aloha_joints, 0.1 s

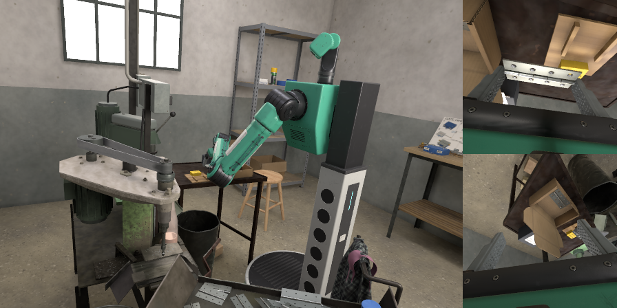R joints 46 47 -43 123 68 -90 7, 526 -180 490, 25 33 -91, -79 61 1, 108. L joints 20 28 -34 105 20 -76 29, 611 197 287, 51 -8 -85, 15 99 -1, 100. Torso joints 651. Base. Camera -765 1164 836, 75 -60 -27, -60 -79 9
[0.350, 0.491, -0.594, 1.828, 0.350, -1.333, 0.514, 0.91, 0.802, 0.821, -0.749, 2.152, 1.183, -1.567, 0.127, 0.98, 0.651, 0.000, 0.000, 0.000]

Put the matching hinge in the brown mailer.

[0.397, 0.381, -0.667, 1.808, 0.270, -1.405, 0.577, 0.85, 0.801, 0.821, -0.748, 2.153, 1.183, -1.567, 0.127, 0.98, 0.651, 0.000, 0.000, 0.000]
